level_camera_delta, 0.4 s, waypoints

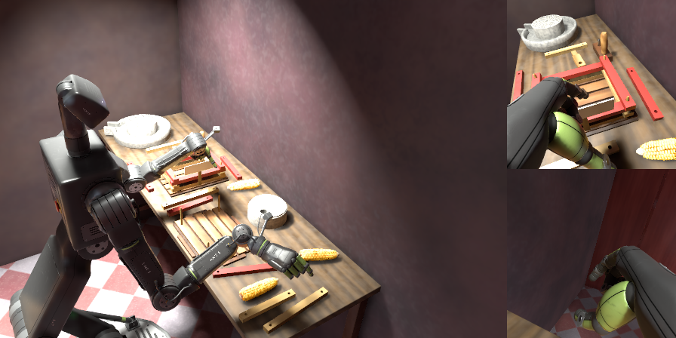R 203 987 965, 68 73 -8, 52 -55 -65, 30, tips 15 16 124, 15 78 125, 6 44 75, -10 40 66, -21 39 60. L -153 990 1626, 41 88 26, 55 -1 -84, 72, tips 15 12 123, 16 -105 124, 6 -44 74, -10 -40 66, -21 -39 59. Base. Camera 1175, 3 53 84, 100 -5 0

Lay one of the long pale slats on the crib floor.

R501603500543500534501t500500500i500500500m500500500r499500500l500500500 L500500501500500500499t500500500i500500500m500500500r500500500l500500500 B500500500
